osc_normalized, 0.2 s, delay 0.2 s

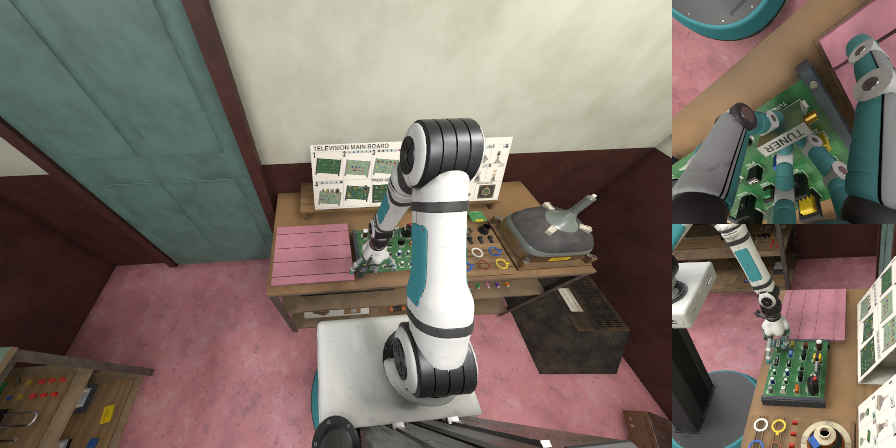R 442 -3 65, 0 0 -100, 100 1 0, 9, tips 0 -14 145, 89 -29 145, 6 10 146, -6 10 146, -89 -29 145. Base. Camera 17 181 909, 61 -5 -79, -8 -100 0

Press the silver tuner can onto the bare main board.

[0.000, 0.005, 0.008, 0.000, 0.000, 0.000, 0.87, 0.000, 0.000, 0.000, 0.000, 0.000, 0.000, 0.002, 0.007, -0.005, -0.006, 0.007, 0.001, 0.000, 0.000, 0.000, 0.000, 0.000, 0.000]
